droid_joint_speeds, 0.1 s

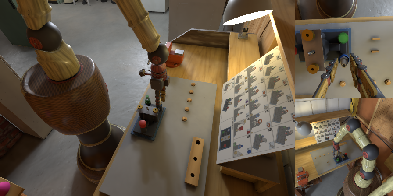R joints 33 15 43 96 0 26 6, 441 -268 890, -1 0 -100, 64 77 0, 34. Torso joints 291. Base. Camera 244 -775 1522, 17 65 -74, 94 -34 -8

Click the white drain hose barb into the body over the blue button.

[0.02, -0.14, -0.05, 0.08, 0.06, 0.08, -0.07, 0.55, 0.000, 0.000, 0.000, 0.00]
